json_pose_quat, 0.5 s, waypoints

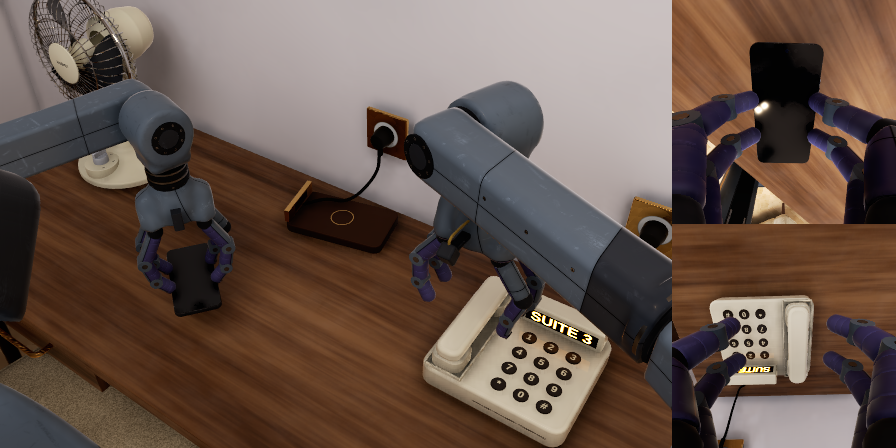R 640 -24 193, 0 0 -100, 0 100 0, 89, tips 22 -54 176, 22 54 176, -22 55 176, -22 -54 176. L 536 413 93, 0 0 -100, 79 -62 0, 51, tips 22 34 175, 22 -36 176, -22 -36 176, -22 38 176. Camera 28 -284 874, 60 47 -65, 59 -81 -4
{"right": {"position": [0.640, -0.024, 0.193], "rotation": [0.000, 0.001, 1.000, 0.001], "gripper": 0.089, "thumb": [0.022, -0.054, 0.176], "index": [0.022, 0.054, 0.176], "middle": [-0.022, 0.055, 0.176], "ring": [-0.022, -0.054, 0.176]}, "left": {"position": [0.536, 0.413, 0.093], "rotation": [0.000, 0.899, 0.437, -0.002], "gripper": 0.051, "thumb": [0.022, 0.034, 0.175], "index": [0.022, -0.036, 0.176], "middle": [-0.022, -0.036, 0.176], "ring": [-0.022, 0.038, 0.176]}}

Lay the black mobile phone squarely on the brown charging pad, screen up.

{"right": {"position": [0.640, -0.024, 0.192], "gripper": 0.090, "index": [0.022, 0.055, 0.176], "ring": [-0.022, -0.055, 0.176]}, "left": {"position": [0.618, 0.344, 0.124], "rotation": [0.003, 0.889, 0.457, 0.000], "gripper": 0.036, "thumb": [0.022, 0.004, 0.163], "index": [0.022, 0.009, 0.157], "middle": [-0.022, 0.009, 0.157], "ring": [-0.022, -0.009, 0.156]}}
